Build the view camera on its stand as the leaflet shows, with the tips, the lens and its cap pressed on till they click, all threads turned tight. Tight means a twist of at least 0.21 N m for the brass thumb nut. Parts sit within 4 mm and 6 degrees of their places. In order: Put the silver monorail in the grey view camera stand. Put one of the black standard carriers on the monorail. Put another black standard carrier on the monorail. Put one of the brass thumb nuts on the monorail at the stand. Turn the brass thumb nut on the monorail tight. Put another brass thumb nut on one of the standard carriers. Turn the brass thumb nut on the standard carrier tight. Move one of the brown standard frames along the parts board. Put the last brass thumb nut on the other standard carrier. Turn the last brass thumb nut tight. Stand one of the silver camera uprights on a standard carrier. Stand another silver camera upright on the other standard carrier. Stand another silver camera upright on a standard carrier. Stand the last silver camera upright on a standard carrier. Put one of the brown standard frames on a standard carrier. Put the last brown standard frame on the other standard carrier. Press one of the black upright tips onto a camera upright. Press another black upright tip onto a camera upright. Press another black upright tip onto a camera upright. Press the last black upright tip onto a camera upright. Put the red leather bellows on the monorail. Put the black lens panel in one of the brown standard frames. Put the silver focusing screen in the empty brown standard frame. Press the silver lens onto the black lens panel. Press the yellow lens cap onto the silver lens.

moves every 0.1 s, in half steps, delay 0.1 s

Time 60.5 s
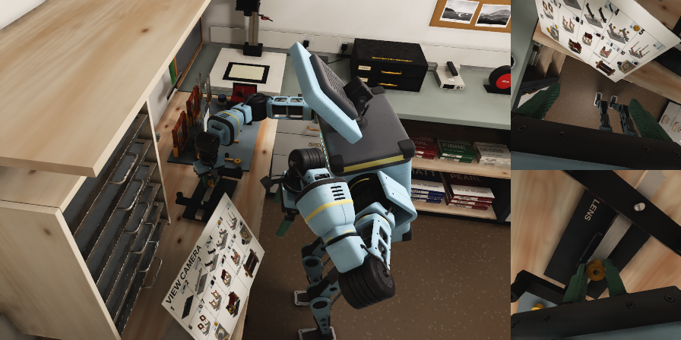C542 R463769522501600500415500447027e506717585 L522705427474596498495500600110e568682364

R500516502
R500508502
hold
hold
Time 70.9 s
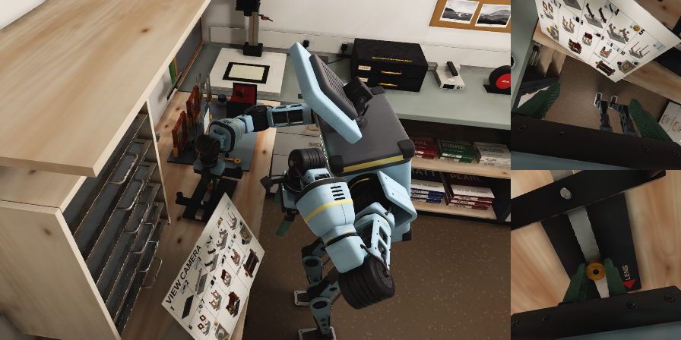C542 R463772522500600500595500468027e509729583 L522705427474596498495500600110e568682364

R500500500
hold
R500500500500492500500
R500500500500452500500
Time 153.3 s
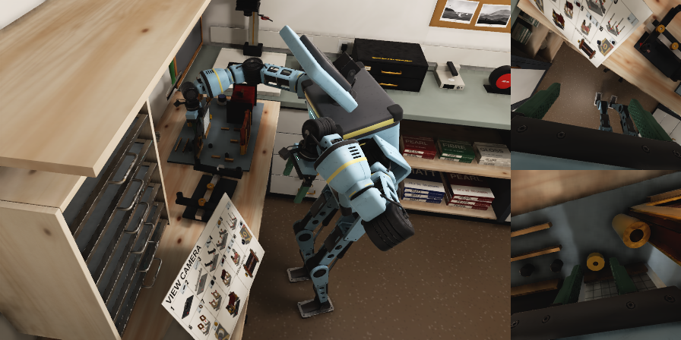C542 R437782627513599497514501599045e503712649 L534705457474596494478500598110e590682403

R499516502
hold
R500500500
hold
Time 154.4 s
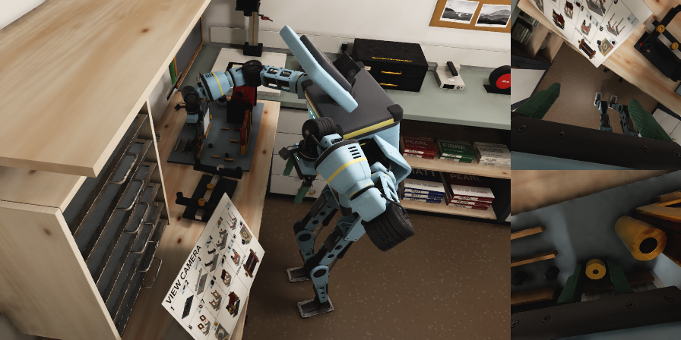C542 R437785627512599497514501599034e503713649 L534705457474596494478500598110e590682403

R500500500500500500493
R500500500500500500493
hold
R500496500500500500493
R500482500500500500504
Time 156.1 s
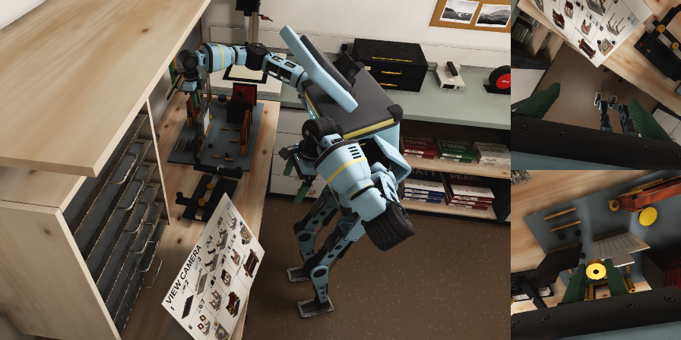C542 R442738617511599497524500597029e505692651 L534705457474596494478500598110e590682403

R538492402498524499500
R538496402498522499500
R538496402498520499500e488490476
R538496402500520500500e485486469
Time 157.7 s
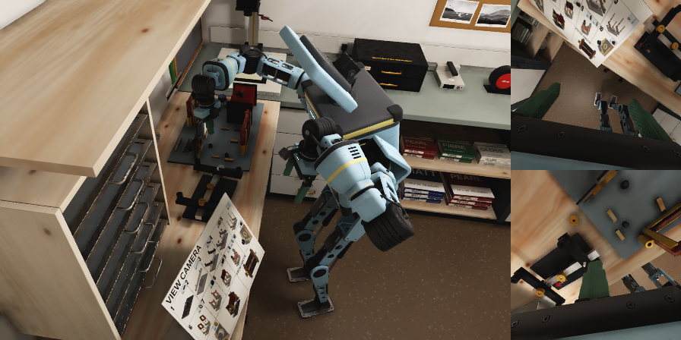C542 R461737566509599493557501582000e497689635 L534705457474596494478500598110e590682403

hold
hold
R486512496504526501540
R471526492508552502540
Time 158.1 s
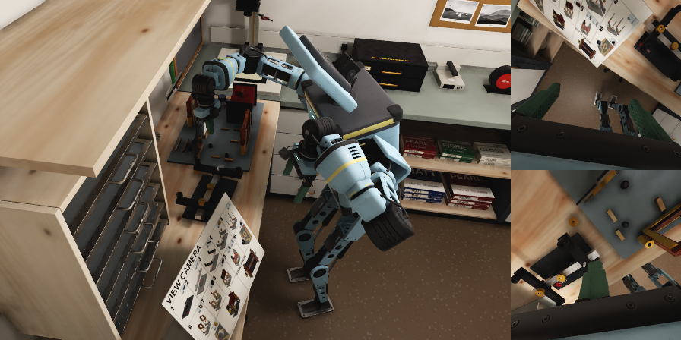C542 R459738566509599493564500577000e497689634 L534705457474596494478500598110e590682403

R461544490510560503540
R459558489509560504532
R459574489507560506500e485524469
R459584489505556505500e486528467
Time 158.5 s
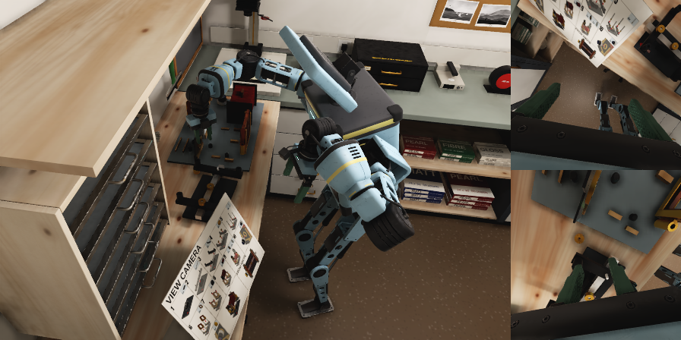C542 R451750564504600497591498541044e494693628 L534705457474596494478500598110e590682403

R464588489505552505500e488532468
R470586490505546505500e490534468
R479582494503532503500
R485574496501520502500
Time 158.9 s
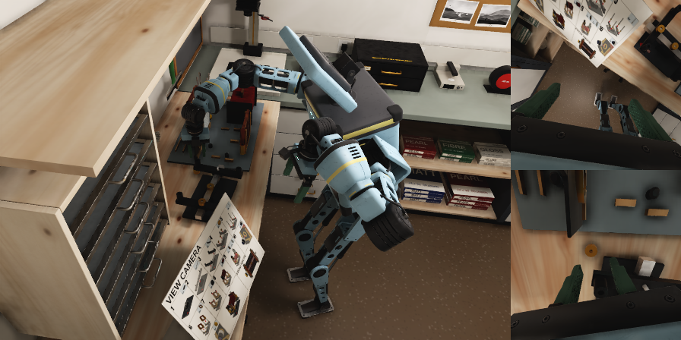C542 R444769562501600499600499508044e492701621 L534705457474596494478500598110e590682403

R492562498499510502500
R496546499
R498524499
hold
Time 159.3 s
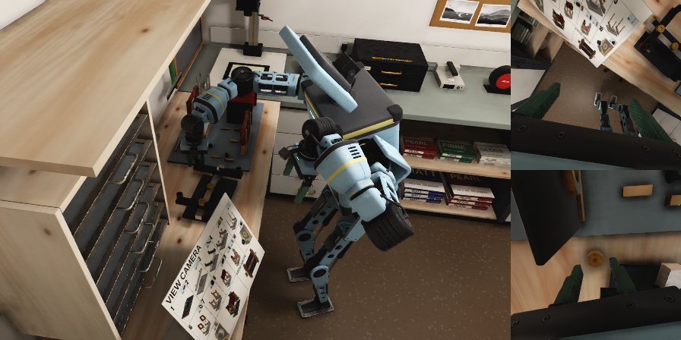C542 R443780562500600499600500504044e491707619 L534705457474596494478500598110e590682403

R500500500
hold
R500504500
R500520500
R500538500
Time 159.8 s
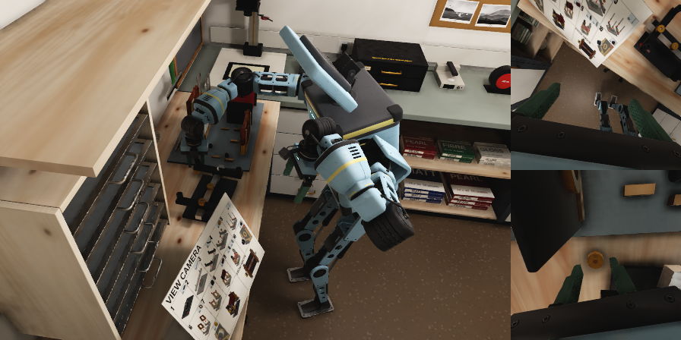C542 R443781562500600499600500504044e491708619 L534705457474596494478500598110e590682403

R500540500
R500532500
R500518500
R500506500
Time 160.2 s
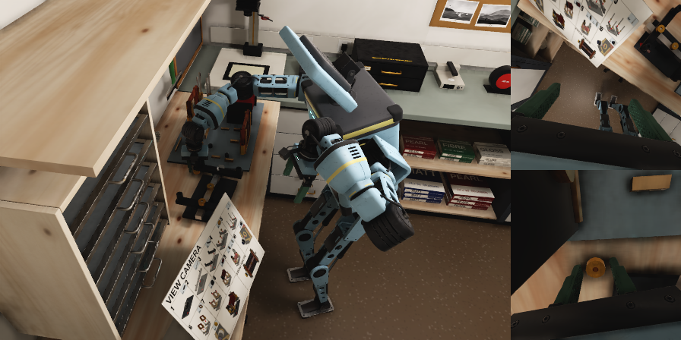C542 R443788562500600499600500504044e491712617 L534705457474596494478500598110e590682403

hold
hold
R500500500500500500493
hold
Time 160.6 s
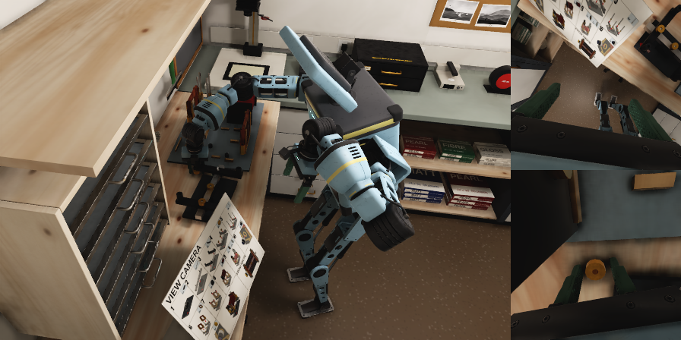C542 R443789562500600499600500504043e491712617 L534705457474596494478500598110e590682403

R500500500500500500493
hold
R500500500500500500493
hold
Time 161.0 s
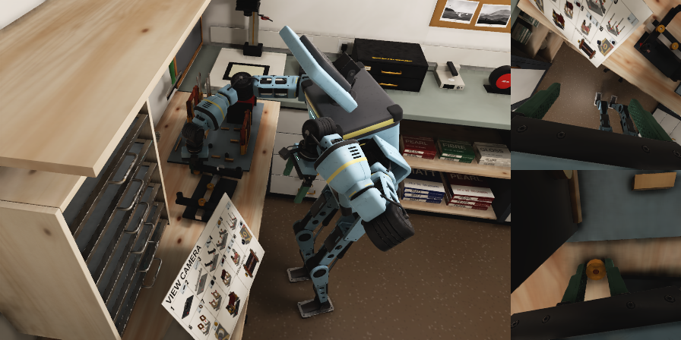C542 R443789562500600499600500504029e491712617 L534705457474596494478500598110e590682403

R500498500500500500493
R500482500500500500504e499484502
R500464500e500474506
R505446503500498500500e500468515
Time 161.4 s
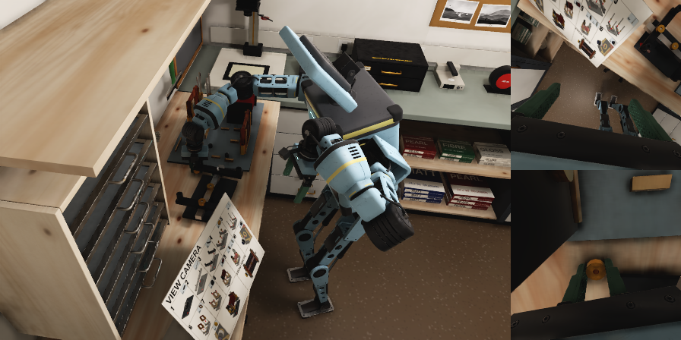C542 R443785562500600499600500504029e491709618 L534705457474596494478500598110e590682403

R515438506500496500500e502466523
R536432511500492500500e508460541
R559434519500488500500e516458558
R574442525501488498500e521462563
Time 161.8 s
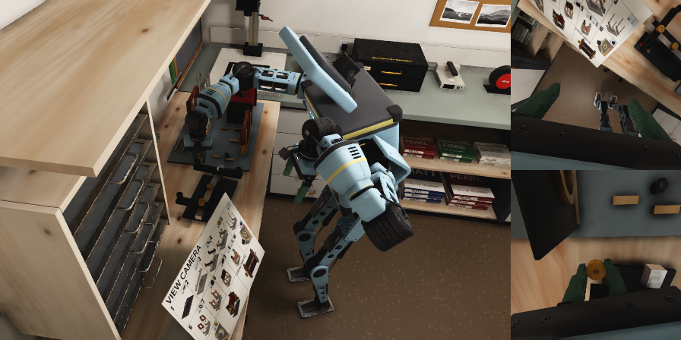C542 R450771564499600499600501510029e493700627 L534705457474596494478500598110e590682403

R577448528501492498500e523468562
R572462525501494498500e521476553
R559472519501494498500
R534486511
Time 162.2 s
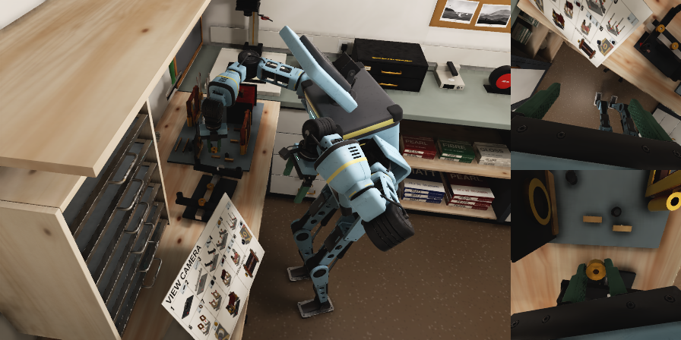C542 R465762569500600499599501516029e498695638 L534705457474596494478500598110e590682403

hold
R500500500500500500500
hold
B499500501
B494497511
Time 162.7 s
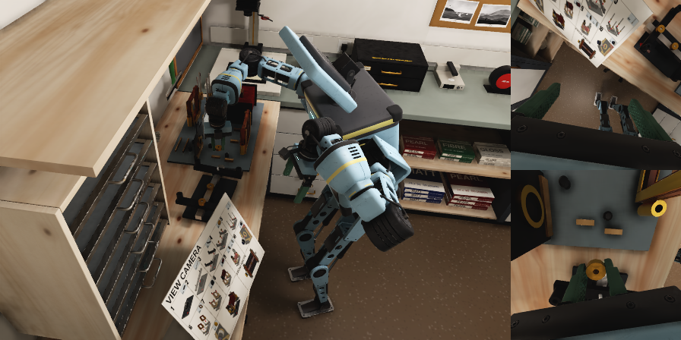C542 R467761570500600499599500516029e498695639 L534705457474596494478500598110e590682403

B486493528
B479489544
B476488551
B478489546
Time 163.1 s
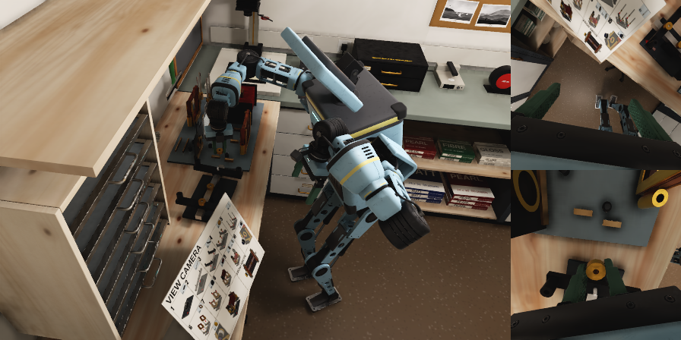C542 R470761562500600499597500525029e495695633 L548705456475596492469500595110e613682409

B485493530
B494497511
hold
hold
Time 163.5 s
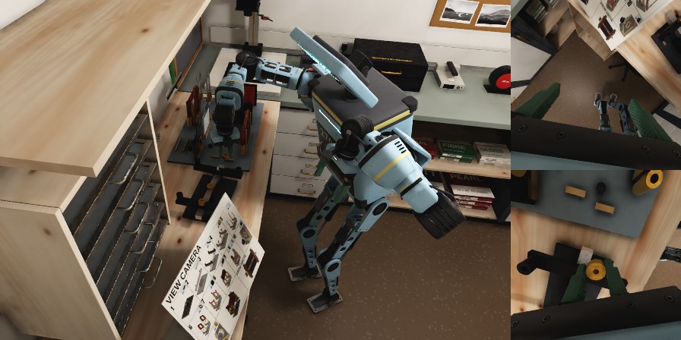C542 R475761557500600499595501533029e494695630 L561705457475596490462500592110e624682413

hold
hold
hold
hold
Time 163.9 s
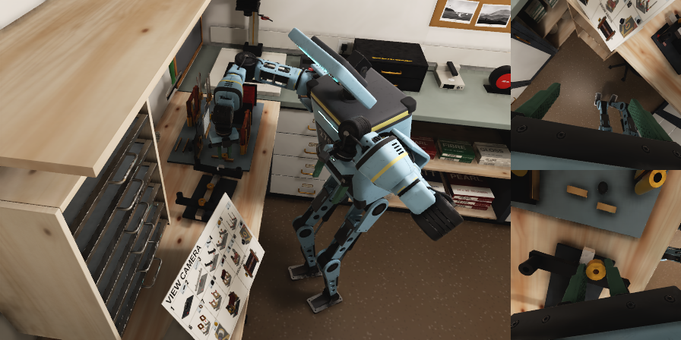C542 R474761557500600499595500532029e494695630 L560705457476596490462500592110e624682413

hold
R490492482500486500500
R482486468500474500500
R479486464500468500500
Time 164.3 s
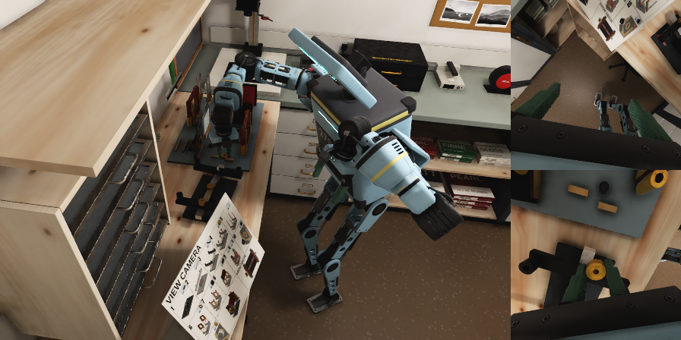C542 R473760554500600499592500539029e493694627 L560705457476596490462500592110e624682413

R482492468500468500500
R485498476500468500500
R489502482500468500500
R491508485499468502500
